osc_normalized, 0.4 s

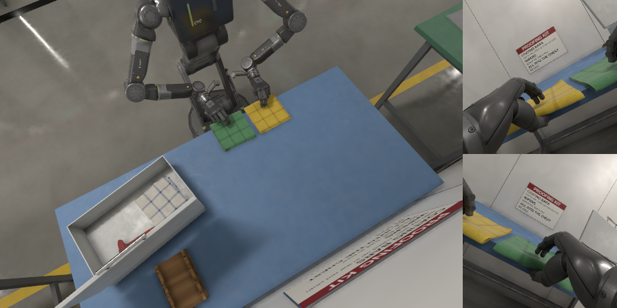R 396 -109 857, 70 17 -70, 71 0 71, 35, tips 15 21 124, 24 70 125, 6 71 125, -10 40 66, -21 39 59. L 398 97 857, 70 -17 -70, -71 0 -71, 33, tips 15 -22 124, 24 -71 125, 6 -69 125, -10 -40 66, -21 -39 59. Base. Camera 1015 -341 2019, -36 13 -92, 49 87 -6

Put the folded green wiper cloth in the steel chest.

[-0.015, 0.000, 0.027, 0.000, 0.000, 0.000, 0.66, -0.003, 0.045, 0.001, 0.000, -0.031, 0.000, 0.000, -0.040, 0.001, 0.000, 0.000, 0.000, 0.000, 0.000, 0.000, -0.020, 0.005, 0.029, 0.000, 0.000, 0.000, 0.67, -0.004, -0.031, 0.006, 0.000, 0.042, 0.001, 0.000, 0.029, 0.005, 0.000, 0.000, 0.006, 0.001, 0.002, 0.008, 0.000, 0.000, 0.000]
